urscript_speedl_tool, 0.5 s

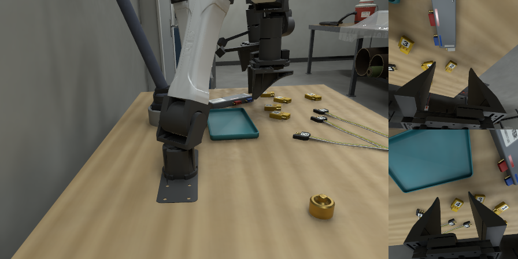R 155 205 786, 1 100 -1, 2 1 100, 65. L 178 179 991, 13 99 6, -25 -3 97, 75. Camera 282, -2 37 93, 100 5 0

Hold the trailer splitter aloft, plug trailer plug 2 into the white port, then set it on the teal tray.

speedl(in_tool([-0.117, -0.162, 0.000, -0.08, 0.35, 0.60]), a=5) # right
rq_move(66) # right
speedl(in_tool([0.205, -0.066, 0.002, -0.16, -0.30, -0.37]), a=5) # left
rq_move(0) # left
